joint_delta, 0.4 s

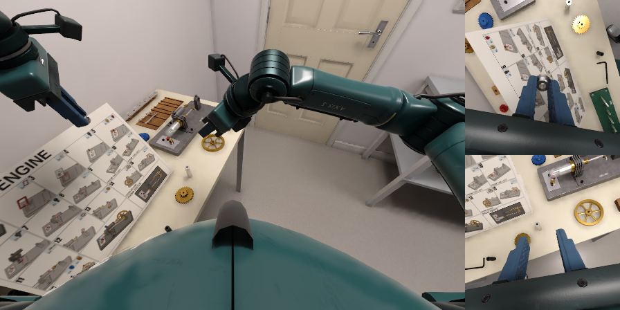R joints 79 26 -76 113 -114 67 -153, 444 59 266, 33 55 -77, 86 -50 1, 38. L joints 76 66 -46 119 -88 114 -10, 391 309 339, 17 0 -99, -86 -49 -15, 16. Torso joints 457. Base. Head 0 50. Camera 105 1 561, 64 0 -77, 0 -100 0

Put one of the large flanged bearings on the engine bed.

R499500500497501499497500 L500498499497498501498484 B530474544
